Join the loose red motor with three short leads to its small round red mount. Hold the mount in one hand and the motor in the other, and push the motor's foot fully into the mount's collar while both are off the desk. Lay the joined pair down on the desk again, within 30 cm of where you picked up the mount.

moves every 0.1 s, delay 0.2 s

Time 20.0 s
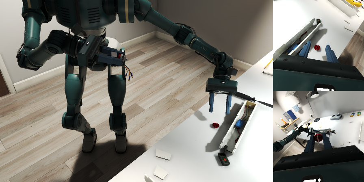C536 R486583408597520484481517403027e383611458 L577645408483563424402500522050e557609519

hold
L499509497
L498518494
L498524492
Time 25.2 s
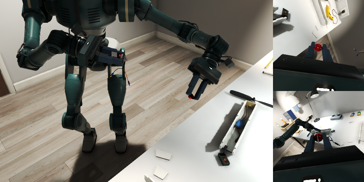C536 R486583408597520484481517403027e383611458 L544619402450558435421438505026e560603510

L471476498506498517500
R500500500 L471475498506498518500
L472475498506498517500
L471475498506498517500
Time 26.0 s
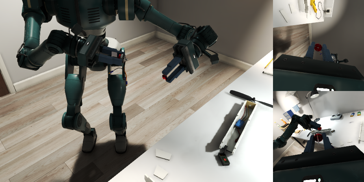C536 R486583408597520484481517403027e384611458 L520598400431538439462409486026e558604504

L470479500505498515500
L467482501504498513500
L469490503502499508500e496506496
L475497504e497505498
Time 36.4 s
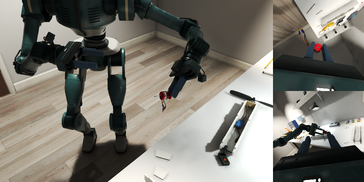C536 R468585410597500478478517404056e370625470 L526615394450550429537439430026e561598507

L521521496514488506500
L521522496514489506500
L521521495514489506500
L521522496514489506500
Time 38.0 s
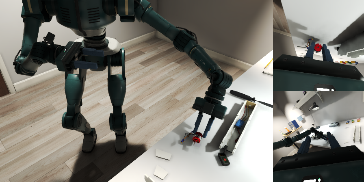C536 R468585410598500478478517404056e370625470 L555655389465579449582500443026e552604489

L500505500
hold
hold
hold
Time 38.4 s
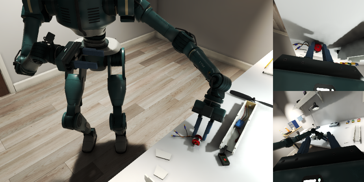C536 R467585411598500478478517404056e370625470 L555658389465579449582500443025e551605488

hold
hold
hold
hold
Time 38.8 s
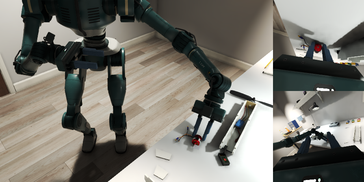C536 R468585411598500478478517404056e370625470 L555658389466579449582500443025e551605488

hold
hold
hold
hold
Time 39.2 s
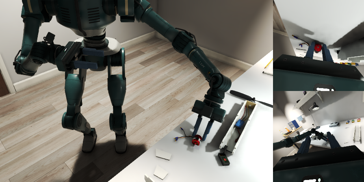C536 R468585410598500478478517404056e370625470 L555658389465579449582500443025e551605488

hold
L500500500
hold
hold
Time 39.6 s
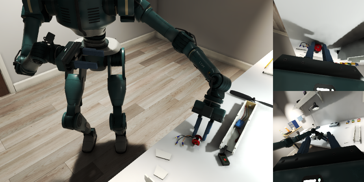C536 R468585410598500478478517404056e370625470 L555658389466579449582500443025e551605488

hold
hold
hold
hold
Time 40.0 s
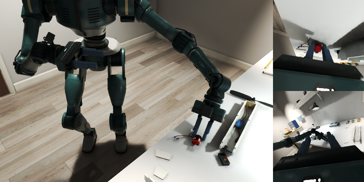C536 R468585410598500478478517404056e370625470 L555658389465579449582500443025e551605488

hold
hold
hold
hold
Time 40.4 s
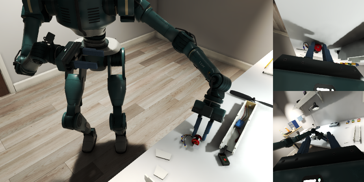C536 R468585411598500478478517404056e370625470 L555658389465579450582500443025e551605488

hold
hold
hold
hold
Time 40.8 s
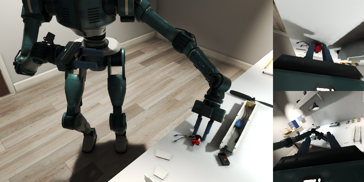C536 R468585410598500478478517404056e370625470 L555658389466579449582500443025e551605488

hold
hold
hold
hold
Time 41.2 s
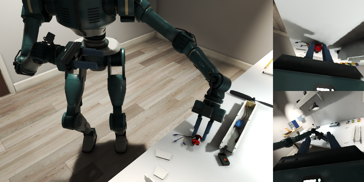C536 R468585410598500478478517404056e370625470 L555658389465579449582500443025e551605488

hold
hold
hold
hold
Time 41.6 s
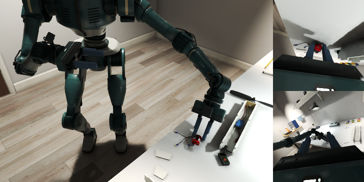C536 R468585410598500478478517404056e370625470 L555658389466579449583500443025e551605488

hold
hold
hold
hold
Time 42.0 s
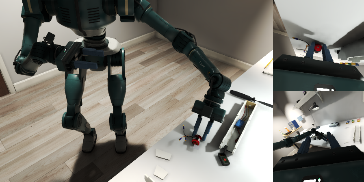C536 R468585410598500478478517404056e370625470 L555658389465579449582500443025e551605488

hold
hold
hold
hold
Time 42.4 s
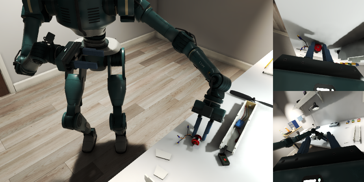C536 R468585411598500478478517404056e370625470 L555658389465579449582500443025e551605488

hold
hold
hold
hold
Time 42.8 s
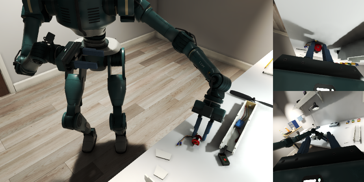C536 R468585410598500478478517404056e370625470 L555658389466579449582500443025e551605488

L500500500500500500531
hold
hold
hold
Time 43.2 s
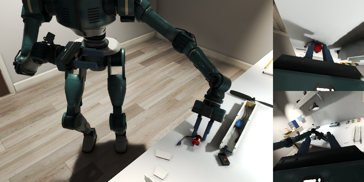C536 R468585410598500478478517404056e370625470 L555658389465579449582500443032e551605488

hold
hold
hold
L502492503
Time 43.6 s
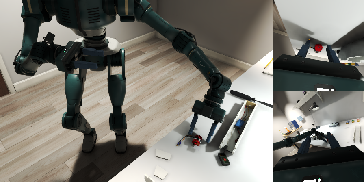C536 R468585410598500478478517404056e370625470 L555658389465579449582500443056e551605488

L505483508
L508473512
L508468513
L508462512
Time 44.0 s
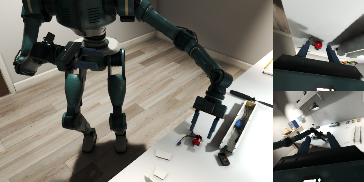C536 R468585410598500478478517404056e370625470 L556654391466579449583500444056e553604490

L508459512500501500500
L506464510
L504472507
L502484504
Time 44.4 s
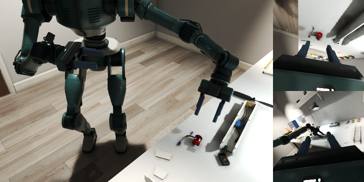C536 R468585410598500478478517404056e370625470 L560638396466579449582499443056e559597496

hold
hold
hold
hold
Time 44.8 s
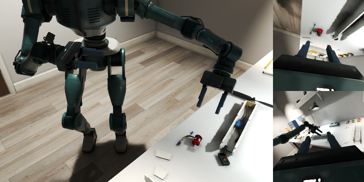C536 R468585411598500478478517404056e370625470 L560632398465579449582500443056e561593498

hold
hold
hold
hold
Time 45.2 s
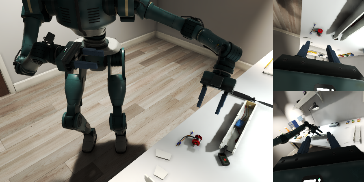C536 R468585410598500478478517404056e370625470 L560632398465579449582500443056e561593498

hold
hold
hold
hold
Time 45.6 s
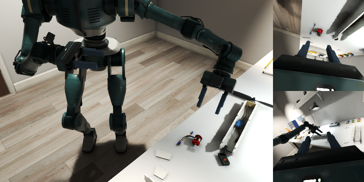C536 R468585410598500478478517404056e370625470 L560632397465579449582500443056e561593498

done
